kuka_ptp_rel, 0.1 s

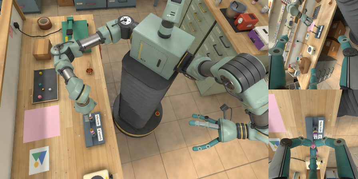R joints 83 28 -73 100 -142 129 95, 504 -114 174, 2 1 -100, -31 95 0, 10, tips 0 -13 132, 11 6 132, -12 6 132. L joints 148 12 111 117 7 132 28, 330 354 381, 38 -79 -48, -89 -18 -41, 142, tips 0 82 147, 71 -41 147, -71 -41 147. Torso joints 436. Base. Camera 660 190 1037, -44 -19 -88, -57 81 11

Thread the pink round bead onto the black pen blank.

R: PTP_REL {A1 0.01, A2 -0.02, A3 -0.03, A4 -0.05, A5 0.02, A6 -0.03, A7 -0.01}
R: GRIP(0.0)
